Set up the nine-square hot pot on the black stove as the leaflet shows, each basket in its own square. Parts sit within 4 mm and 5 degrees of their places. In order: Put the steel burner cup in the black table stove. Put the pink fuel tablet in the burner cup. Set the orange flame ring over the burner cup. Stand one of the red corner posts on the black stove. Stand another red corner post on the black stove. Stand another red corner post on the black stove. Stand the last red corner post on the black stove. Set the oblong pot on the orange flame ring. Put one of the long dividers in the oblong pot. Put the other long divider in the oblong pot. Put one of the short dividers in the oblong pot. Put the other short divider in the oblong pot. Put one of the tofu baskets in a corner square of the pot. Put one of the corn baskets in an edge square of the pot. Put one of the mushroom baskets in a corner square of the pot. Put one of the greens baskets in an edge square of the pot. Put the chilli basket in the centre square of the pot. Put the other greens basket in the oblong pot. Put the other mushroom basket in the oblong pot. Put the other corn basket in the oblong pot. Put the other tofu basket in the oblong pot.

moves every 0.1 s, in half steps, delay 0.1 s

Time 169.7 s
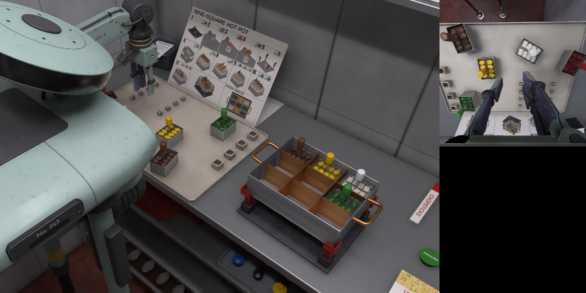C542 R445690533501600500423501563038e382656476

R388514586e491516498
R386514587e498516506
R390512585e506514515
R398512581e513512522
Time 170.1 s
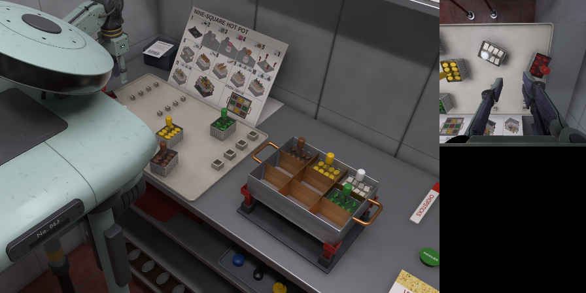C542 R421692550501600499423501563038e379659475

R422520562e511510518
R457524538
R481516518
hold
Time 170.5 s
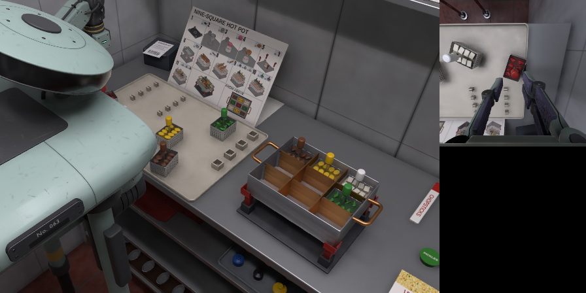C542 R406696561501600500423501563038e381661478

hold
hold
hold
hold
R498520499
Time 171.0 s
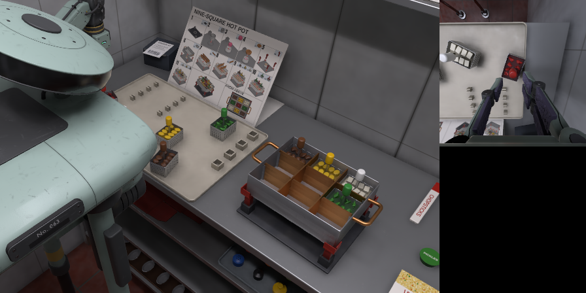C542 R406697561500600500423500563038e381662478

R497542498
R497558498
R498558499
R498552499
